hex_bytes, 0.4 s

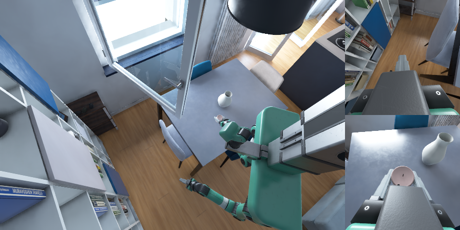R 459 1358 677, -20 64 74, 97 0 26, 51. L 124 1426 164, -56 75 35, 53 0 85, 0. Base. Camera 2310, 4 89 45, 100 -4 0

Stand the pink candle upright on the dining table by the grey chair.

6087CA9DA82B7FF7DC7CB800800800800800800FFF800800800
